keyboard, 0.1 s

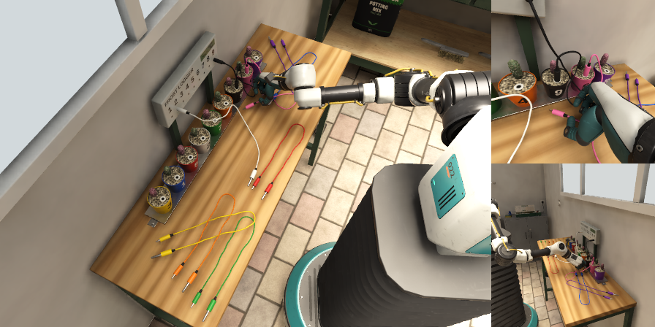R 35 1031 867, -40 90 -17, -39 0 92, 11, tips 17 28 106, 18 65 108, 6 43 74, -10 40 66, -21 39 59. Base. Camera 1064, -1 86 51, 100 1 0

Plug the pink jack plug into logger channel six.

-
